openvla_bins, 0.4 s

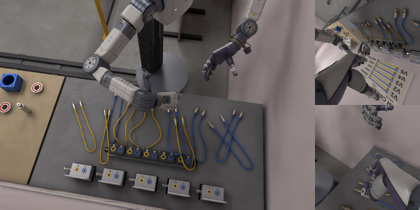R 52 -34 1099, 3 2 100, 100 -5 -3, 11, tips 17 28 107, 18 65 108, 6 44 74, -10 40 66, -21 39 60. L 261 -120 973, -16 90 -40, 84 -9 -54, 96, tips 15 12 123, 21 -106 124, 4 -106 125, -13 -107 122, -28 -104 102. Base. Camera 1184, -1 -38 -92

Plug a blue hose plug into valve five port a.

129 167 180 128 128 127 29 128 128 128 128 128 128 128 128 128 128 128 128 128 128 128 128 128 128 128 128 128 255 128 128 128 128 128 128 128 128 128 128 128 128 128 128 128 128 128 128
